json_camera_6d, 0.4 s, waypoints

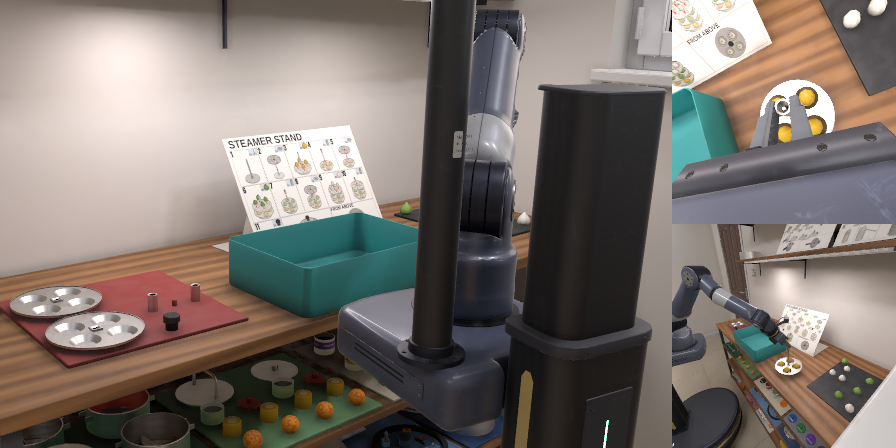R 266 -95 1845, -37 62 69, 83 -12 55, 16. Base. Camera 543, 3 -97 -26
{"arm": {"position": [0.266, -0.095, 1.845], "rotation": [-0.422, -0.777, 0.467, 0.827, -0.118, 0.550], "gripper": 0.016}, "base": [0.000, 0.000, 0.000]}

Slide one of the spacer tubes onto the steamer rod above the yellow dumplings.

{"arm": {"position": [0.264, -0.039, 1.860], "rotation": [-0.421, -0.778, 0.467, 0.828, -0.118, 0.549], "gripper": 0.000}, "base": [0.000, 0.000, 0.000]}
